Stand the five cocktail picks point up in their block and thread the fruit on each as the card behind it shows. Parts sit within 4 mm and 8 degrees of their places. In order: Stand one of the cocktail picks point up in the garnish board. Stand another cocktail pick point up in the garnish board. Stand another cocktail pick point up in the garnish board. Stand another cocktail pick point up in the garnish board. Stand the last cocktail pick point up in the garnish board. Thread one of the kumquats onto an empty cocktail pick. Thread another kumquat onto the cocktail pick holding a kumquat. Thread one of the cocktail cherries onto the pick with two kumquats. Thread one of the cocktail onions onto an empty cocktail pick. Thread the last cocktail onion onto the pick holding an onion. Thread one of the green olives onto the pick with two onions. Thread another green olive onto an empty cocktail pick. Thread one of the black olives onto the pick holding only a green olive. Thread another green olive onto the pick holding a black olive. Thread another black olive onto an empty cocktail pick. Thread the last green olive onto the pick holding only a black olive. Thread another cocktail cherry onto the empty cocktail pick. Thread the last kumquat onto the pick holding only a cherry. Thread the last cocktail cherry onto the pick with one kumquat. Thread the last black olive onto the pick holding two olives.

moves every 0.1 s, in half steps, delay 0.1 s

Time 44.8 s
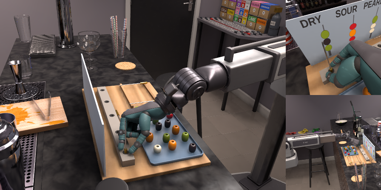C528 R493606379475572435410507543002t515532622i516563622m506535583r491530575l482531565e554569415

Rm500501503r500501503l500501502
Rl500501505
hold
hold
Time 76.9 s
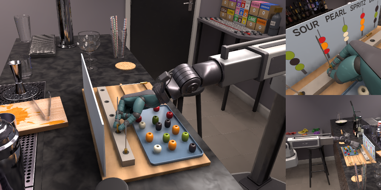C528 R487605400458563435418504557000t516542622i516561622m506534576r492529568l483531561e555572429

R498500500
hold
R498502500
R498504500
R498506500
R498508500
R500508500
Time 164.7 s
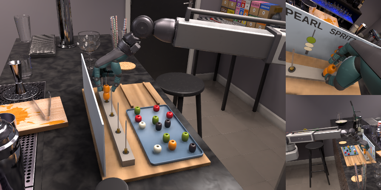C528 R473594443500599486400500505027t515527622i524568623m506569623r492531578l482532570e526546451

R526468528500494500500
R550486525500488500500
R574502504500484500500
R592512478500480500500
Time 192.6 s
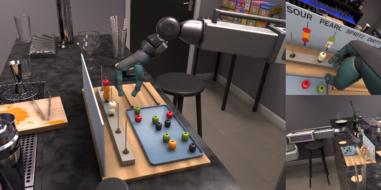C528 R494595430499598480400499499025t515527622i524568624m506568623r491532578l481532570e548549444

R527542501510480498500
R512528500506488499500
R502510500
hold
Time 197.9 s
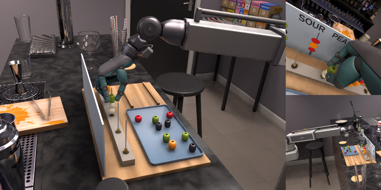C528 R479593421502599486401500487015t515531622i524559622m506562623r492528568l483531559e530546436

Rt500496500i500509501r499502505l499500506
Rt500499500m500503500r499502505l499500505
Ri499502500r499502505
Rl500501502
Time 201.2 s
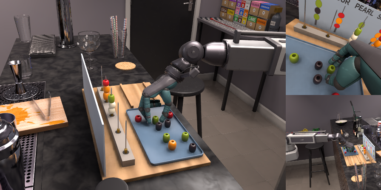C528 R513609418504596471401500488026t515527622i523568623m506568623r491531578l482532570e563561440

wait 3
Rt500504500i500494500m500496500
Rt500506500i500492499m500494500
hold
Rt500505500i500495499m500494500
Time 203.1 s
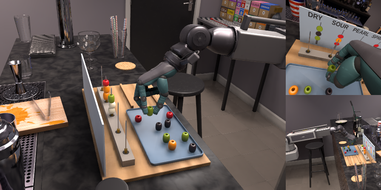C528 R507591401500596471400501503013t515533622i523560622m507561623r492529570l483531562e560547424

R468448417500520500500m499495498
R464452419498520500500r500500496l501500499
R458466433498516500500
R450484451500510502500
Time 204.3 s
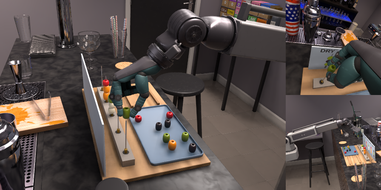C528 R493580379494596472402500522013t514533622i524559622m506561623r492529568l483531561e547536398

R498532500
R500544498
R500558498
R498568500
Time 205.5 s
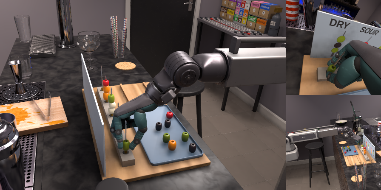C528 R493603379494596472402500522012t514533622i524559622m506561623r492530569l483531562e548556398

Rt500499500i500501500m500501500r499500500l499500500
Rr499500500l500500499
Rt500499500m500501500r501500500l501500500
Ri500502500m500501500r501500500l501500500
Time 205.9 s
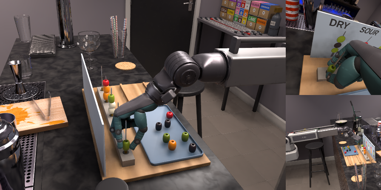C528 R493603378494596472402500522015t514531622i524560622m506563623r491530569l482531561e548556398

Rt500497500i500503501m500503500
Rt500495500i500507501m500505500r499500502l500500502
Rt501496500i500506500r499501503l500501504
Rt501499500l499502504
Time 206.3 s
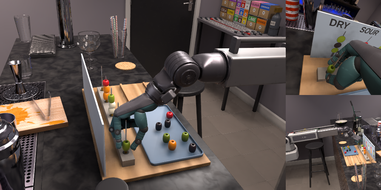C528 R493603378494596472402500522024t514527622i524566623m506567623r492530571l482531563e548556398

Rr500501503l500502504
Rr500501503l500501502
Rl500500502
Rr500500502l500500502
Rr500500503l500500504
hold
Rl500500501
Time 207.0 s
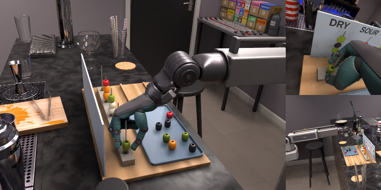C528 R493603378494596472402500522025t515528622i524568624m506568623r492531578l482532569e548556398

R500498502l500500501
R502478512
R505460526
R517464546502502500500
R531480563504506497500
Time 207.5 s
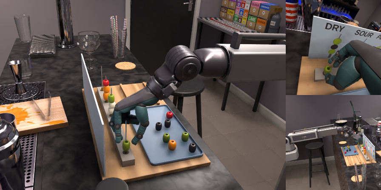C528 R493598381494596472402500522025t515528622i524568624m506568623r491531578l482532570e548552400

R549490574507510497500
R562498578511512496500
R568504579513514495500
R567510575513516495500
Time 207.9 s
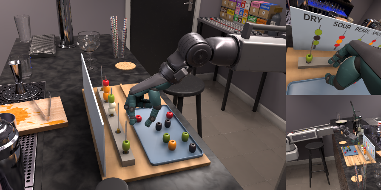C528 R505596398494597478404500529025t515528622i524568624m506568623r491531578l482532570e562549412

R552524557513514495500
R534538538511512496500
R516530517
hold
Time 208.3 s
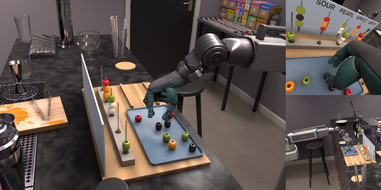C528 R515600409494599486407500538025t515528622i524568624m506568623r491531578l482532570e569552415

hold
hold
R498516500502500498500
R498532500
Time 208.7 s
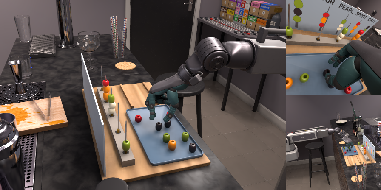C528 R515602410495599487408500538025t515528622i524568624m506568623r491531578l482532570e569554415

R498538500
R500534500
R500520500
hold
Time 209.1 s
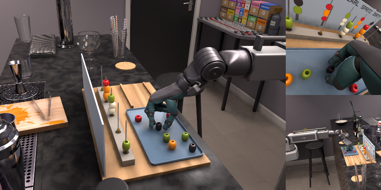C528 R516609410495599487408501538025t515528622i524568624m506568623r491531578l482532570e569560415

hold
Rt500502500i499494499m500498500
Rt500505500i500491499m500494500
Rt500505500
Rt500505500i500496499m500494500
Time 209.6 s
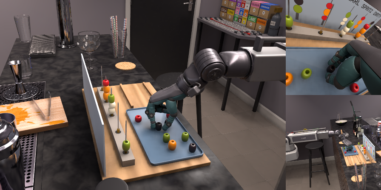C528 R516609410495599487408501538015t515531622i524560622m506563623r491531578l482532570e569560415

Rt500505500i500496499m500494500
Rt500499500i499500500m500494500
Rt500504498m500498498r500500499l501500500
Rt501509497i499499500m500498498r500499496l501499497
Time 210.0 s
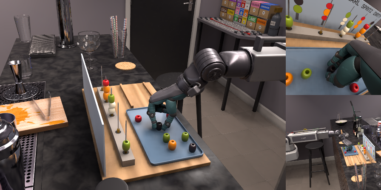C528 R516609410495599487408501538013t515531622i524560622m506559624r491531578l482532570e569559415

R498498498t501508498i500499500m500500499l502499496
R495476495t500505499i500498500m500497499r500499496
R491450487i499497500r500499496l501500497
R482438469m500496498r500499496l501500497
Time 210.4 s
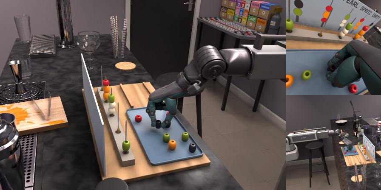C528 R515604409495599487408501538012t515534622i524560622m506561623r492530574l483531566e568555414

R472438452t500505498r500499496
R466440437t501506498r500499496l501500498
R462442432t501507498i500497499m500497499r500500496
R462444430t501508498r500500496l501500498
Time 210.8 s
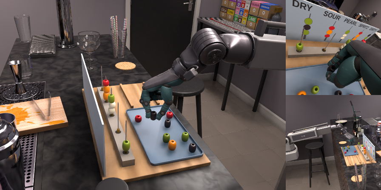C528 R508591397496599487408501538012t515533622i523560622m506560623r492529570l483531562e561544403

R460446430i500496499m500496499r500500496
R458450433r500500496l501500498
R454458440
R450476453
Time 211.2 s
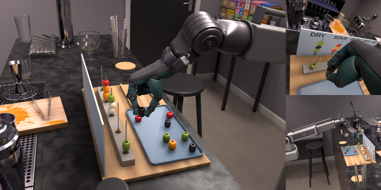C528 R501581384496599488408501539011t515534622i524560622m506560623r492529567l483531560e554537393

R451494469
R469502486
R489502496r499500497
hold
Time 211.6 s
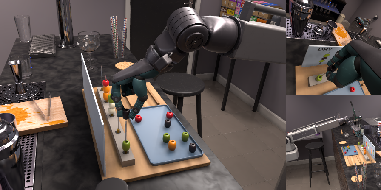C528 R493579378496599487408501538011t515534622i524560622m506560623r492529567l483531559e545534386

hold
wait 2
R498500502
hold
hold
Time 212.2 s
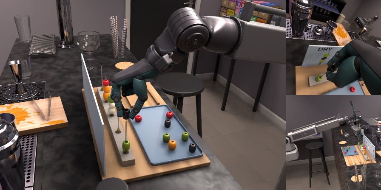C528 R493579379495599487408501538011t515534622i524560622m506560623r492529566l483531559e545534387

hold
R498514498
R498530498
R500548498
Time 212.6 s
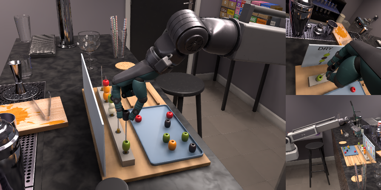C528 R493582378495599487408501538011t515534622i524560622m506560623r492529566l483531559e545536387

R500558500
R500562500
R500558500
R500536500
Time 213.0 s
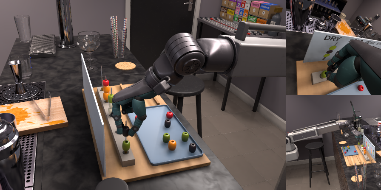C528 R493595378495599487408501538011t515534622i524560622m506560623r492529566l483531559e545547387

R498512500
hold
hold
R500500500t501505498i499497499m500497499r500500499
Rt500502500i500499500m500499500l500500501
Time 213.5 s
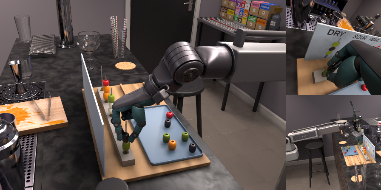C528 R493597378495599487408501538011t515534622i524560622m506560623r492529566l483531559e545549387

Rt500499500i500501500m500501500r499500500l499500500
Rr499500500l501500500
Rt500499500i500501500m500501500r500500499l501500500
Ri500501500m500501500r501500500l501500500
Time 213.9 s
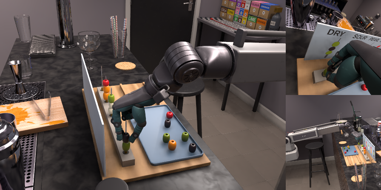C528 R493597378495599487408501538014t515532622i524561623m506562623r491529566l482531558e545549387

Rt500497500i501506501m500503500
Rt500495499i500507500m500506499r500500503l500500503
Rt500496500r499501505l500500505
Rm500503500r499501506l500499507
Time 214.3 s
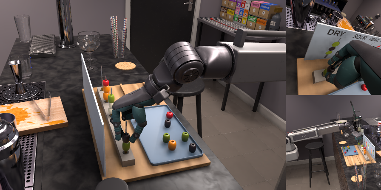C528 R493597378495599487408501538022t515529622i525566623m506566623r492529568l483531560e545549387

Rt500499500i499500500r499502505l500501508
Rr500502504
Rr500501503
Rr500500502l500501502
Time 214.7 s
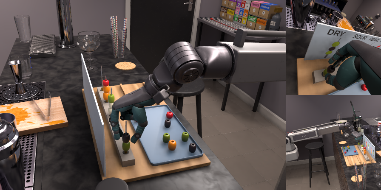C528 R493597378495599487408501538025t515527622i524567623m506568623r491531575l482531567e545549387

Rr500500502l500501502
R500496502l500501502
R504478509l500501502
R508462521
R521468537
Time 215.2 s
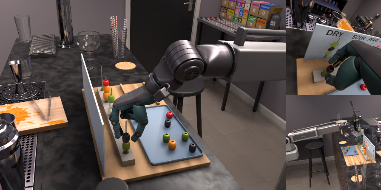C528 R493595379495599487408501538025t515527622i523567623m506568623r492532578l482532570e546547387

R538484548
R560504549
R577518542
R586526536
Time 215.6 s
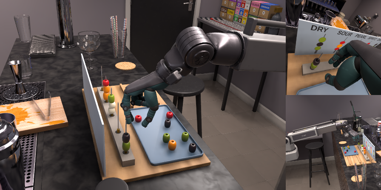C528 R501591388495599487408500538025t515527622i523567623m506568623r492532578l482532570e554544395

R582530533
R560540525
R536544516
R516532507
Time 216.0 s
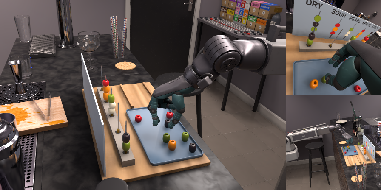C528 R518597395495599487408500538025t515527622i523567623m506568623r492532578l482532570e571550402

hold
hold
hold
R498516498
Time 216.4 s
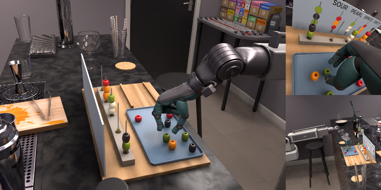C528 R520601396495599487408501538025t515527622i523567623m506568623r492532578l482532570e573553403

R498532498500500502500
R498536498
R498532500
R498520500
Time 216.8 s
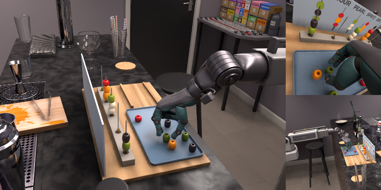C528 R520607396494599487408500538025t515527622i523567623m506568623r492532578l482532570e573559403

hold
hold
hold
Rt500504500i500497500m500496500
Rt500505500i500495500m500494500
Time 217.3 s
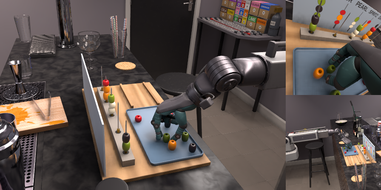C528 R520609396494599487408500538025t515527622i523567623m506567623r492532578l482532570e573560403

Rt500505500i500495500m500494500
Rt500504500i500495499m500494500
Rt500504500i500495499m500494500
Rt500501500i500501500m500498500
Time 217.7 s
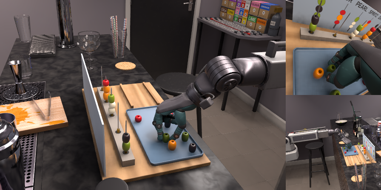C528 R520609396494599487408500538015t515532622i524562623m506561623r492532578l482532570e573560403

Rt501506498i500499500m500498498r500499499l501500500
Rt501509497i499498500m500497498r500499496l501499496
R496486499t501507497m500497498
R491458494t500505498r500499496l501499496
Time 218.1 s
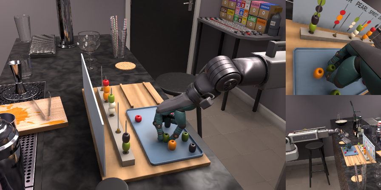C528 R520609396494599487408500538013t515533622i524562623m506560623r492531577l482532569e573560403

R479436484m500496499r500499496l501499496
R460426471r500499496
R446426464r500499496l501500497
R441428456t500506499r500499496
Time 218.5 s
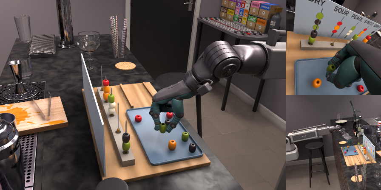C528 R514595392495599487408500538013t515533622i523561623m507560623r492530572l483531563e565546398

R438430455
R434436456r500500497
R433452460t500507498l501500500
R437478467i500497499r500500497
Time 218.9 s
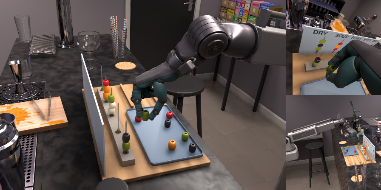C528 R502582383495599488408500538013t515533622i523561623m507560623r492529569l483531562e555537391

R451496479l501500499
hold
R496500499m499496498r499500497
hold
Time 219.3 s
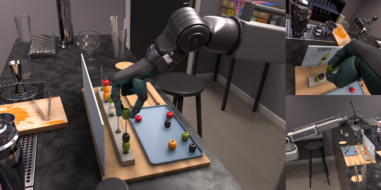C528 R493579379495599488408500538013t515533622i524561622m507560623r492529568l483531560e545534387

Rt500508497
R498506500r500500497l501500500
R500516500
R500526500
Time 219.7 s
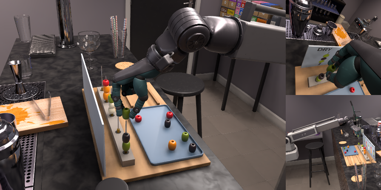C528 R493579379494599487408500538012t515533622i524561622m506559623r492529567l483531559e546534387

R500532500
R498538500
R498542500
R498534500
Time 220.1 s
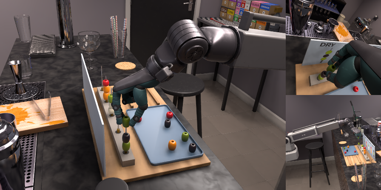C528 R493586379494599487408500538012t515534622i524562622m506560623r492529566l483531559e546540387

R500516500
hold
hold
hold
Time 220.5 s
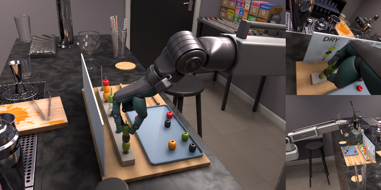C528 R493591379494599487408500538012t515534622i524562622m506560623r492529566l483531559e546544387

Rt500503499i500498500m500498499r500500499l501500500
Rt500499500i500499500m500499500r500500499l499500500
Ri500501500m500501500r499500500l500500501
Ri500501500r499500500l500500501
Rt500500499i500502500m500502500r500500501l501500500
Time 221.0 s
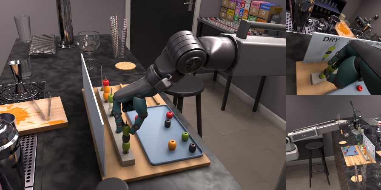C528 R493590379494599487408500538015t515532622i524562623m506560623r492529566l482531559e546544387

Rt500499500i500502500r501500500
Rt500496500i500504500m500504500
Rr500500499
Ri500503500m500505500r499500503l500500502
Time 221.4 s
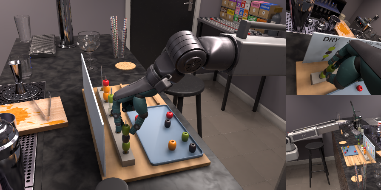C528 R493591379494599487408500538018t515531622i524565623m506563623r493529567l483531559e546544387

Rr499501506l500501509
hold
Rl500501506
Rr500501503
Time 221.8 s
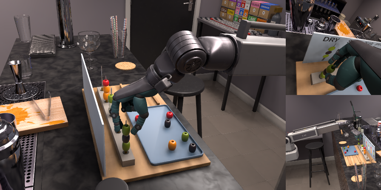C528 R493591379494599487408500538024t515528622i524567623m506567623r492530573l482531566e546544387

Rr500501503l500501502
Rl500501502
Rr499501503l500501502
Rl500501502
R501488506
R505468515l500500502
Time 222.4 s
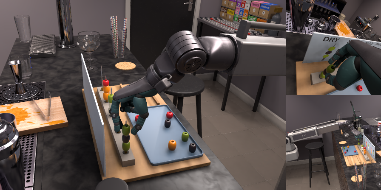C528 R493590379494599487408500538025t515528622i524567623m506567623r491531578l482532569e546544387

R515462534
R529476554498500500500
R543500567496500501500
R557518573492500502500
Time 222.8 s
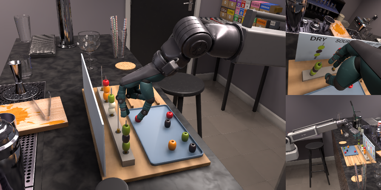C528 R497584387494599486408500538025t515528622i524567623m506567623r491532579l482532570e550539393

R565530575491500504500
R569534574491500504500
R569536574491500504500
R567536573490500502500
